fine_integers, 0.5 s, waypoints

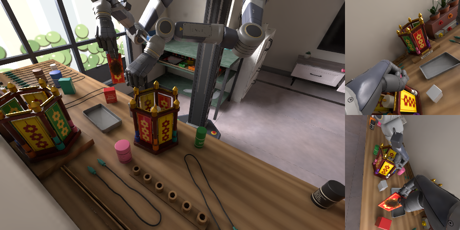R 531 -246 1050, 0 0 -100, 70 71 0, 0, tips 15 39 123, 24 50 125, 6 51 125, -10 43 56, -22 42 51. L 611 -82 978, 6 -13 -99, -98 19 -9, 0, tips 35 -65 102, 19 -44 63, 5 -41 65, -10 -37 60, -22 -38 55. Base. Camera 1035 295 1307, -69 -34 -64, -47 88 4
53109,-24618,105017,11922,29056,20,0,1485,3878,12326,2359,5013,12516,610,5072,12489,-992,4291,5556,-2185,4179,5115,61052,-8192,97847,19619,-24023,2128,0,3469,-6489,10162,1901,-4382,6303,517,-4052,6492,-994,-3719,5976,-2227,-3773,5481,0,0,0

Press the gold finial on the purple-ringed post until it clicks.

52790,-24522,105279,11922,29032,20,0,2282,8795,8724,1343,1813,10315,313,2183,10192,-1003,4313,5517,-2124,4093,5189,54083,-4196,97817,19586,-23915,2249,0,3523,-6464,10146,2001,-4282,6303,557,-4043,6451,-1004,-3710,5948,-2210,-3753,5517,18,6,2
